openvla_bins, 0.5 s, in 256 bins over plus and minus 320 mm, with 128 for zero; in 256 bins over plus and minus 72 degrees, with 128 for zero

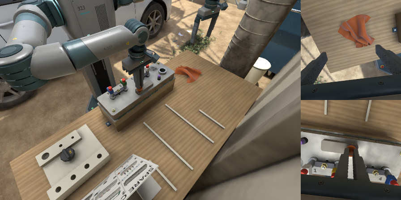R -54 -74 684, -2 60 80, -72 55 -43, 11. L 309 -383 861, -1 61 79, -83 43 -35, 128. Base. Camera 1482, 1 -61 -79

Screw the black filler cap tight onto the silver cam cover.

128 125 125 128 128 128 45 128 128 128 128 128 128 254 128 128 128
